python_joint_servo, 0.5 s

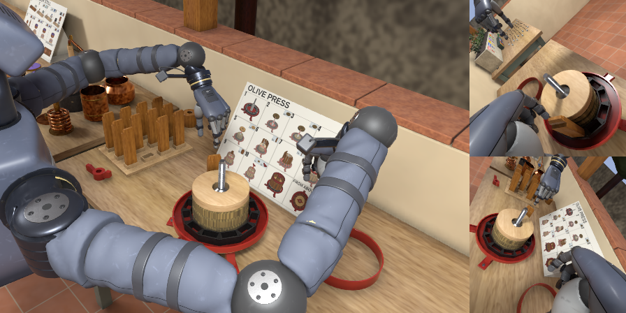R joints 95 61 -74 83 117 -85 -44, 540 -310 321, 0 0 -100, 34 94 0, 49, tips 15 3 125, 15 90 125, 6 44 75, -10 40 66, -22 39 60. L joints 86 37 -74 91 107 -73 -35, 531 73 241, 0 1 -100, -4 100 1, 39, tips 15 -9 125, 15 -82 126, 7 -44 68, -10 -40 61, -22 -40 55. Torso joints 621. Base. Camera 5 -737 833, 50 66 -56, 81 -58 4
right.servo_j([1.666, 1.070, -1.286, 1.455, 2.039, -1.482, -0.763])
right.gripper.move(0.049)
right.move_thumb(0.015, 0.003, 0.125)
right.move_index(0.015, 0.090, 0.125)
right.move_middle(0.006, 0.044, 0.075)
right.move_ring(-0.010, 0.040, 0.066)
right.move_little(-0.022, 0.039, 0.060)
left.servo_j([1.497, 0.640, -1.292, 1.586, 1.875, -1.277, -0.615])
left.gripper.move(0.039)
left.move_thumb(0.015, -0.009, 0.125)
left.move_index(0.015, -0.082, 0.126)
left.move_middle(0.007, -0.044, 0.068)
left.move_ring(-0.010, -0.040, 0.061)
left.move_little(-0.022, -0.040, 0.055)
torso.move(0.621)
base.move(0.000, 0.000, 0.000)

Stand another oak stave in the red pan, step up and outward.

right.servo_j([1.675, 1.073, -1.304, 1.458, 2.045, -1.472, -0.766])
right.move_thumb(0.016, 0.003, 0.125)
right.move_index(0.015, 0.090, 0.126)
right.move_little(-0.021, 0.039, 0.059)
left.servo_j([1.573, 0.964, -1.408, 1.984, 1.292, -1.172, 0.583])
left.move_index(0.015, -0.084, 0.126)
left.move_middle(0.007, -0.044, 0.073)
left.move_ring(-0.010, -0.040, 0.065)
left.move_little(-0.021, -0.040, 0.058)
torso.move(0.623)
